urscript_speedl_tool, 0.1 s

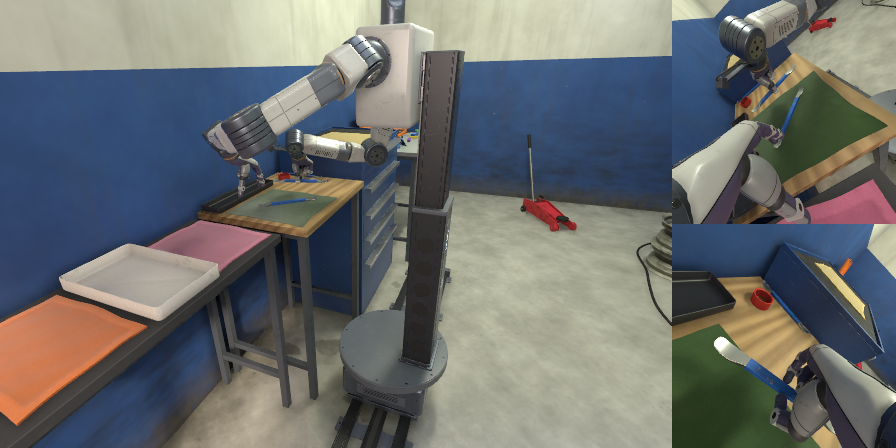R -163 448 1432, 1 100 1, 12 -1 99, 8, tips 18 31 107, 18 62 108, 7 45 63, -11 43 56, -22 41 51. L -301 376 1151, 0 100 0, -39 0 -92, 96, tips 15 12 123, 23 -106 124, 6 -106 125, -10 -40 66, -21 -39 60. Base. Camera 1343, -1 41 91, 100 3 0

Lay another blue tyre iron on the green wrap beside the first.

speedl(in_tool([0.087, -0.190, -0.008, 0.06, -0.06, -0.78]), a=5) # right
rq_move(255) # right
set_thumb([0.000, 0.000, 0.000]) # right
set_index([0.000, 0.000, 0.000]) # right
set_middle([0.000, 0.000, 0.000]) # right
set_ring([0.000, 0.000, 0.000]) # right
set_little([0.000, 0.000, 0.000]) # right
speedl(in_tool([0.000, 0.000, 0.000, 0.00, 0.00, 0.00]), a=5) # left
rq_move(0) # left
set_thumb([0.000, 0.000, 0.000]) # left
set_index([0.000, 0.000, 0.000]) # left
set_middle([0.000, 0.000, 0.000]) # left
set_ring([0.000, 0.000, 0.000]) # left
set_little([0.000, 0.000, 0.000]) # left
set_base([0.000, 0.000, 0.00])
